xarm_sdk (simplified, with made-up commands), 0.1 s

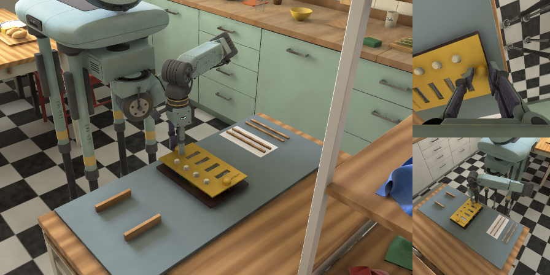R 490 -14 78, 0 0 -100, -95 31 0, 31. Base. Camera 1330 -679 770, -62 58 -53, 67 74 1
arm.set_servo_cartesian([490.0, -14.0, 77.8, -180.0, 0.0, -108.0])
arm.set_gripper_position(219)
base.move(0.0, 0.0, 0.0)

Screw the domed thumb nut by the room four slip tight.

arm.set_servo_cartesian([489.7, -14.1, 77.6, -179.6, 0.0, -79.6])
base.move(-0.1, 0.2, 0.0)
